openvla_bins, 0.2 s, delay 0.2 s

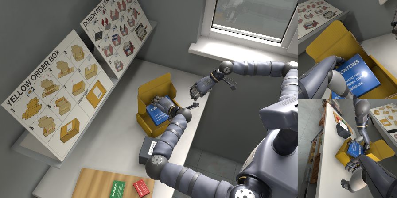R 272 -11 1575, -23 51 83, -82 35 -44, 32, tips 15 23 124, 21 70 125, 4 70 126, -13 71 122, -27 73 109. L 73 53 1514, -23 35 91, 53 83 -19, 96, tips 16 20 119, 21 -110 122, 4 -108 124, -13 -108 121, -27 -99 105. Base. Camera 1286, 0 -65 -76

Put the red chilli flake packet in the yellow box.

128 128 128 128 128 128 86 128 128 128 128 128 128 128 128 128 128 128 128 128 128 128 126 127 125 133 126 131 254 128 126 128 128 127 127 128 127 127 128 126 127 127 123 125 128 128 128
